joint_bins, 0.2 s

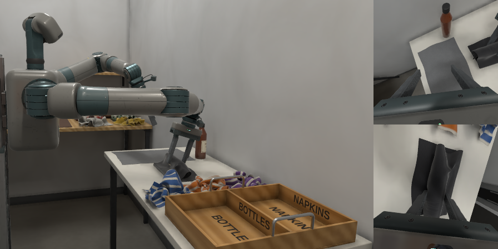R joints 92 24 -99 83 -72 91 -30, 602 -113 38, -30 1 -95, -95 4 30, 56. L joints 115 42 -106 124 81 -77 68, 593 184 180, 43 0 -90, -24 -97 -11, 100. Torso joints 604. Base. Camera 32 -1506 445, 40 90 -16, 92 -40 4

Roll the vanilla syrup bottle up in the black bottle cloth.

123 117 129 96 143 148 110 104 128 128 128 128 128 128 128 199 128 128 128 128
